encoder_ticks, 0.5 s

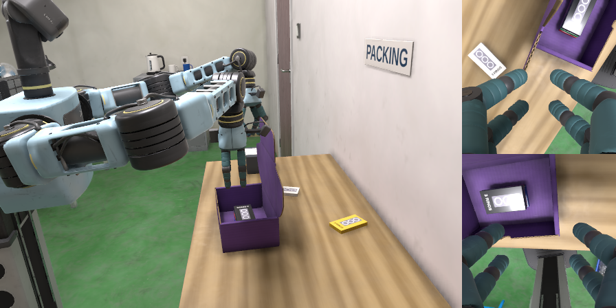R joints 102 36 -93 97 -79 88 -16, 485 -102 207, 3 9 -100, -22 -97 -9, 65, tips 19 -41 131, 19 40 131, -19 41 131, -19 -41 131. L joints 91 24 -71 59 -89 101 -127, 591 138 243, -1 -22 -98, -96 -28 7, 21, tips 19 18 131, 19 -19 131, -19 -19 132, -19 18 132. Torso joints 651. Base. Camera 322 -915 548, 18 93 -33, 97 -21 -7
3209,2455,990,3148,1152,3045,1864,65,19,-41,131,19,40,131,-19,41,131,-19,-41,131,3084,2320,1245,2714,1037,3193,598,21,19,18,131,19,-19,131,-19,-19,132,-19,18,132,651,0,0,2048

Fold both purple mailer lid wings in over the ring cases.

3185,2521,1070,3045,1163,3093,1041,66,19,-41,131,19,41,131,-19,41,131,-19,-41,131,3098,2274,1244,2614,1031,3184,295,21,19,18,131,19,-19,131,-19,-19,132,-19,18,132,651,0,0,2048
